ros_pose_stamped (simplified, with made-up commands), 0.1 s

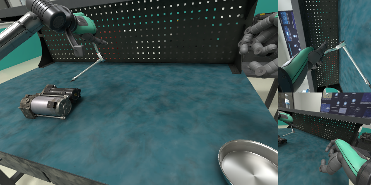R 561 -68 1040, 18 59 -78, 91 20 36, 17, tips 17 25 107, 17 70 108, 6 44 74, -10 40 66, -21 39 60. L 715 419 1060, 49 66 -57, -85 50 -16, 0, tips 64 -96 79, 23 -42 58, 5 -39 52, -12 -38 47, -29 -40 45. Head 19 13. Camera 234 31 1158, 80 32 -51, 31 -95 -10
right_pose: {position: {x: 0.5615, y: -0.0685, z: 1.0403}, orientation: {x: -0.549, y: -0.768, z: -0.311, w: 0.104}}
right_gripper: {position: 0.0171}
right_thumb: {thumb_x: 0.0166, thumb_y: 0.0245, thumb_z: 0.1068}
right_index: {index_x: 0.0169, index_y: 0.0697, index_z: 0.1080}
right_middle: {middle_x: 0.0064, middle_y: 0.0437, middle_z: 0.0742}
right_ring: {ring_x: -0.0099, ring_y: 0.0402, ring_z: 0.0662}
right_little: {little_x: -0.0211, little_y: 0.0388, little_z: 0.0597}
left_pose: {position: {x: 0.7155, y: 0.4188, z: 1.0602}, orientation: {x: -0.469, y: 0.751, z: 0.167, w: 0.433}}
left_gripper: {position: 0.0000}
left_thumb: {thumb_x: 0.0639, thumb_y: -0.0963, thumb_z: 0.0793}
left_index: {index_x: 0.0227, index_y: -0.0416, index_z: 0.0578}
left_middle: {middle_x: 0.0053, middle_y: -0.0393, middle_z: 0.0524}
left_ring: {ring_x: -0.0116, ring_y: -0.0383, ring_z: 0.0474}
left_little: {little_x: -0.0287, little_y: -0.0400, little_z: 0.0449}
head: {pan: 0.332, tilt: 0.231}

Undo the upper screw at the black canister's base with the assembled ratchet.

right_pose: {position: {x: 0.5614, y: -0.0684, z: 1.0406}, orientation: {x: -0.549, y: -0.769, z: -0.311, w: 0.104}}
right_gripper: {position: 0.0172}
right_index: {index_x: 0.0173, index_y: 0.0693, index_z: 0.1075}
right_middle: {middle_x: 0.0064, middle_y: 0.0440, middle_z: 0.0744}
right_little: {little_x: -0.0208, little_y: 0.0387, little_z: 0.0597}
left_pose: {position: {x: 0.7200, y: 0.4220, z: 1.0423}, orientation: {x: -0.430, y: 0.762, z: 0.217, w: 0.433}}
left_thumb: {thumb_x: 0.0641, thumb_y: -0.0961, thumb_z: 0.0796}
left_index: {index_x: 0.0227, index_y: -0.0442, index_z: 0.0563}
left_middle: {middle_x: 0.0047, middle_y: -0.0430, middle_z: 0.0528}
left_ring: {ring_x: -0.0119, ring_y: -0.0402, ring_z: 0.0458}
left_little: {little_x: -0.0289, little_y: -0.0409, little_z: 0.0443}
head: {pan: 0.332, tilt: 0.233}
